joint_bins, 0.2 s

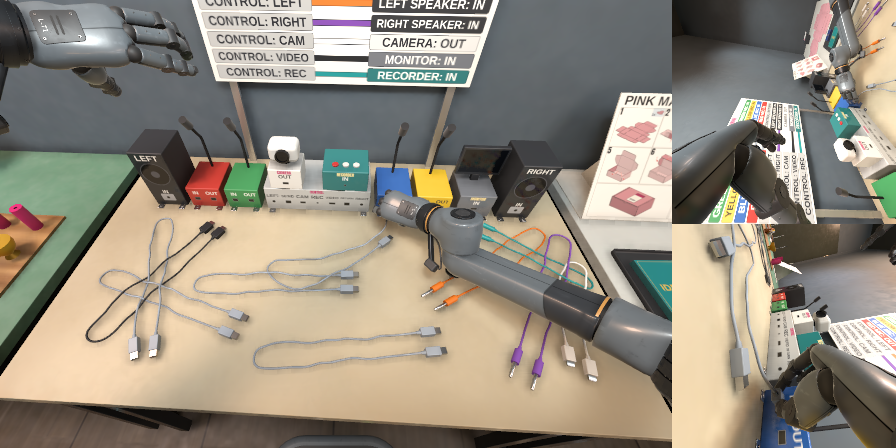R joints 28 52 -57 90 -23 -2 36, 642 -129 39, 72 3 -69, 26 91 31, 0, tips 13 36 122, 25 59 124, 6 45 63, -14 43 56. L joints 17 72 13 124 93 -56 -49, 572 270 402, 73 -5 -68, -18 95 -26, 96, tips 17 13 122, 29 -106 123, 6 -107 125, -18 -107 121. Torso joints 630. Base. Head 0 50. Camera 124 0 600, 64 0 -77, 0 -100 0

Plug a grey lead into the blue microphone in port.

131 126 127 123 129 130 128 0 128 128 128 128 128 128 128 128 128 128 128 128 129 128 127 127 128 128 128 255 128 128 128 128 128 128 128 128 128 128 128 128 128 128 128 128 128 128
